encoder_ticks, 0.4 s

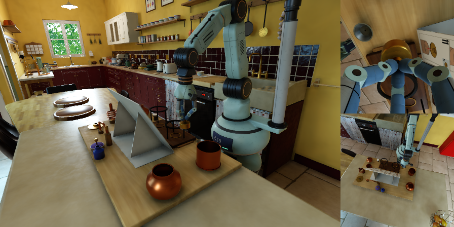R joints -7 3 119 -5 53 55, 375 33 189, 0 -5 -100, 70 -71 4, 3, tips 0 -8 146, 8 6 147, -8 6 147. Torso joints 308. Base. Camera 826 629 477, -50 -79 -34, -84 55 -4
1968,2086,3401,1996,2648,2678,3,0,-8,146,8,6,147,-8,6,147,308,0,0,2048

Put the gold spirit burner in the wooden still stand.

2084,2037,3449,2000,2643,2579,10,0,8,136,-13,-7,131,14,-8,130,308,0,0,2048
